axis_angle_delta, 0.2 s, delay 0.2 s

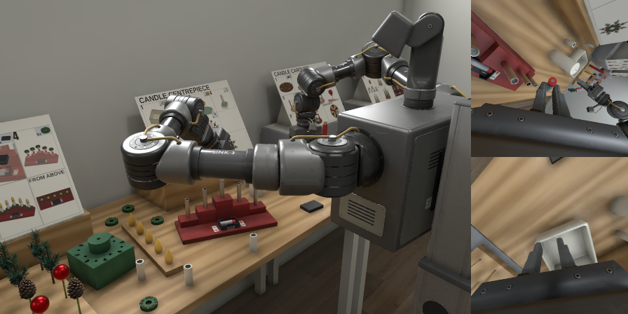R 559 -180 891, 0 1 -100, 28 96 0, 30. L 531 176 964, 10 -67 -73, 36 -66 66, 13. Base. Camera -416 854 1432, 75 -55 -36, -60 -80 -2

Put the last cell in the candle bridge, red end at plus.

right position: 0.0 0.0 0.0
left position: -5.8 4.8 -1.9; rotation: -0.09 0.82 0.56 35.7; gripper: 0.0
base: 0.0 0.0 0.0
